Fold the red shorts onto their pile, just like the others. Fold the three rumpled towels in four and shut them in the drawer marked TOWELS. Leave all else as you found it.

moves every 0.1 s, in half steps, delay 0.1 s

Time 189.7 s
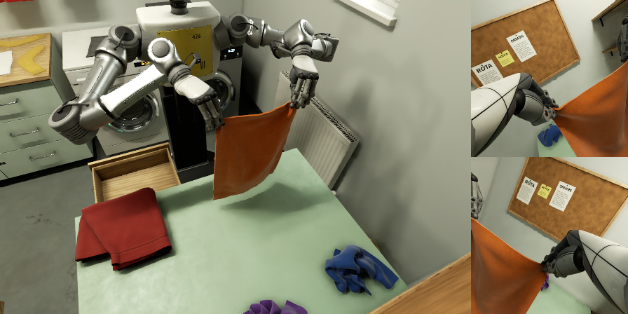C549 R490621391540588473551455427000t518549634i526557637m506553636r489551632e383633399 L551621416491588453483545587000t517457634i527445636m507447636r489449632e600627527

Rt506542475 Lt506457475
Rt506542475 Lt506457475
Rt506542475 Lt506457475
Rt506542475 Lt506457475
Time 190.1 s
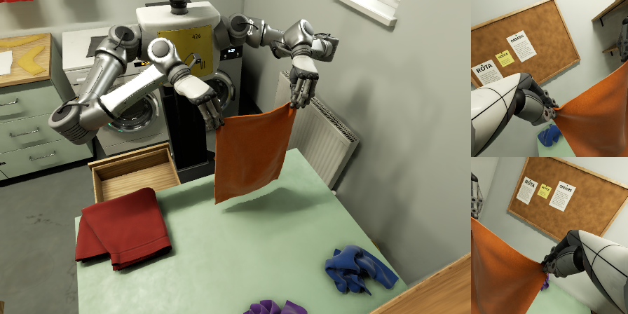C549 R490621391540588473551455427000t518549634i526557637m506553636r489551632e383633399 L551621416491588453483545587000t517457634i527445636m507447636r489449632e600627527

Rt506542475 Lt506457475
Rt506542475 Lt506457475
Rt506542475 Lt506457475
Rt506542475 Lt506457475
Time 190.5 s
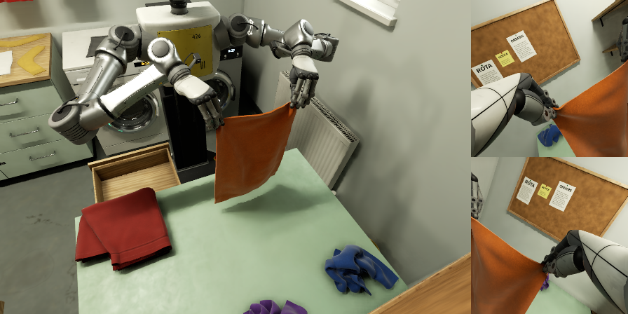C549 R490621391540588473551455427000t518549634i526557637m506553636r489551632e383633399 L551621416491588453483545587000t517457634i527445636m507447636r489449632e600627527

Rt506542475 Lt506457475
Rt506542475 Lt506457475
Rt506542475 Lt506457475
Rt506542475 Lt506457475
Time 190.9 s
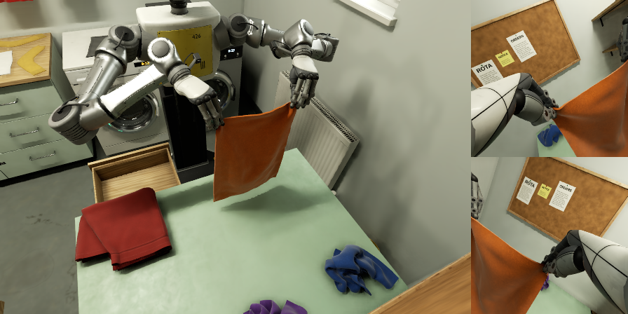C549 R490621391540588473551455427000t518549634i526557637m506553636r489551632e383633399 L551621416491588453483545587000t517457634i527445636m507447636r489449632e600627527

Rt506542475 Lt506457475
Rt506542475 Lt506457475
Rt506542475 Lt506457475
Rt506542475 Lt506457475
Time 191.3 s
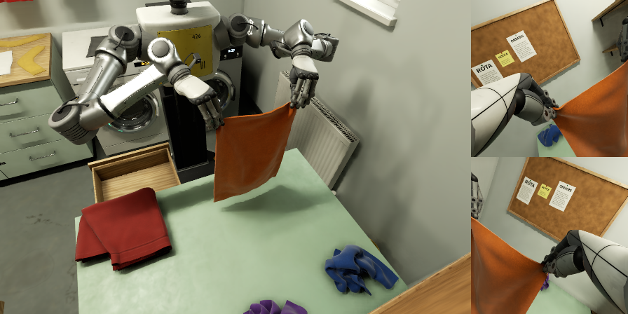C549 R490621391540588473551455427000t518549634i526557637m506553636r489551632e383633399 L551621416491588453483545587000t517457634i527445636m507447636r489449632e600627527

Rt506542475 Lt506457475
Rt506542475 Lt506457475
Rt506542475 Lt506457475
Rt506542475 Lt506457475
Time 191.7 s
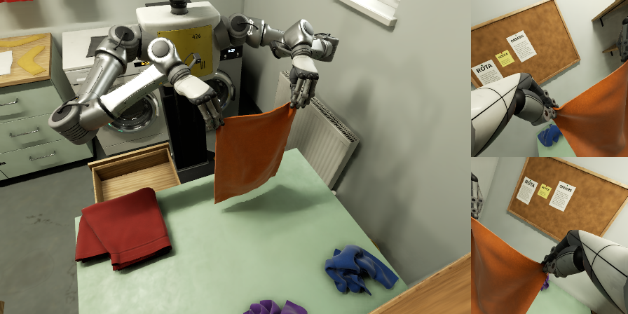C549 R490621391540588473551455427000t518549634i526557637m506553636r489551632e383633399 L551621416491588453483545587000t517457634i527445636m507447636r489449632e600627527

Rt506542475 Lt506457475
Rt506542475 Lt506457475
Rt506542475 Lt506457475
Rt506542475 Lt506457475
